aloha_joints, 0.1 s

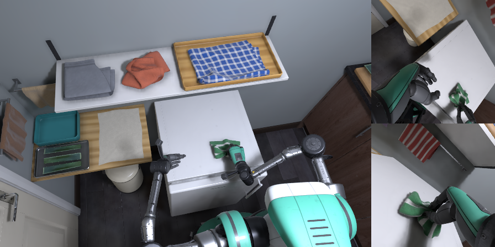R joints 103 12 -118 116 18 -93 120, 482 48 59, 52 -1 -85, 85 0 52, 1, tips 16 34 125, 21 51 126, 4 51 126, -13 47 121, -28 49 109. L joints 42 103 -34 117 114 -57 99, 454 323 176, 22 -84 -49, -36 -54 76, 24, tips 15 -27 124, 21 -66 125, 4 -66 125, -12 -67 121, -27 -69 109. Torso joints 236. Base. Camera 19 432 1360, 45 -13 -88, -19 -98 4
[0.733, 1.800, -0.596, 2.035, 1.990, -0.995, 1.733, 0.25, 0.015, -0.027, 0.124, 0.021, -0.066, 0.125, 0.004, -0.066, 0.125, -0.012, -0.067, 0.121, -0.027, -0.069, 0.109, 1.793, 0.208, -2.059, 2.033, 0.319, -1.630, 2.090, 0.02, 0.016, 0.034, 0.125, 0.021, 0.051, 0.126, 0.004, 0.051, 0.126, -0.013, 0.047, 0.121, -0.028, 0.049, 0.109, 0.236, 0.000, 0.000, 0.000]

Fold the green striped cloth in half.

[0.735, 1.801, -0.595, 2.035, 1.992, -0.996, 1.734, 0.25, 0.015, -0.027, 0.124, 0.021, -0.067, 0.126, 0.004, -0.067, 0.126, -0.012, -0.067, 0.121, -0.027, -0.069, 0.109, 1.766, 0.196, -2.077, 2.046, 0.274, -1.670, 2.118, 0.00, 0.016, 0.048, 0.121, 0.020, 0.043, 0.123, 0.004, 0.047, 0.124, -0.012, 0.048, 0.121, -0.028, 0.049, 0.109, 0.235, 0.000, 0.000, 0.000]
